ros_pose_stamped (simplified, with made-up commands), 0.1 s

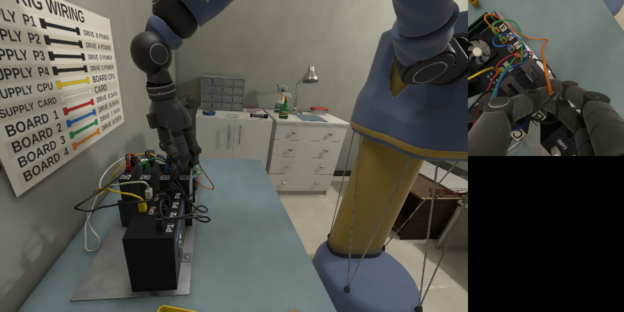R 285 -989 978, -12 17 -98, 66 75 5, 0, tips 0 -6 175, 15 12 179, -15 3 175. Base. Camera 787 -901 1231, -91 9 -41, 7 100 7
pose: {position: {x: 0.2846, y: -0.9891, z: 0.9780}, orientation: {x: -0.349, y: -0.931, z: -0.058, w: 0.088}}
gripper: {position: 0.0000}
thumb: {thumb_x: 0.0000, thumb_y: -0.0057, thumb_z: 0.1748}
index: {index_x: 0.0152, index_y: 0.0120, index_z: 0.1790}
middle: {middle_x: -0.0152, middle_y: 0.0026, middle_z: 0.1747}
base: {forward: 0.0000, left: 0.0000, turn_left: 0.000}

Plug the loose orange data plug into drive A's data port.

pose: {position: {x: 0.2848, y: -0.9883, z: 0.9730}, orientation: {x: -0.353, y: -0.929, z: -0.059, w: 0.089}}
thumb: {thumb_x: 0.0000, thumb_y: 0.0199, thumb_z: 0.1599}
index: {index_x: 0.0152, index_y: -0.0150, index_z: 0.1661}
middle: {middle_x: -0.0152, middle_y: -0.0123, middle_z: 0.1668}
